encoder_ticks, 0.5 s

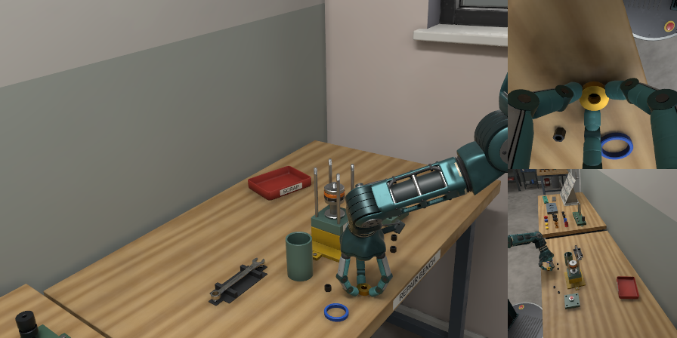R joints -65 9 62 -41 -75 -77, 277 261 16, 0 0 -100, -91 42 0, 25, tips 0 -21 152, 21 12 151, -16 9 152. Torso joints 845. Base. Camera -562 748 729, 87 -28 -41, -33 -94 -7
1305,2146,2752,1576,1190,1171,25,0,-21,152,21,12,151,-16,9,152,845,0,0,2048

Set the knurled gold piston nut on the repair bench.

1304,2140,2778,1579,1175,1158,43,0,-32,152,30,18,152,-28,16,152,845,0,0,2048
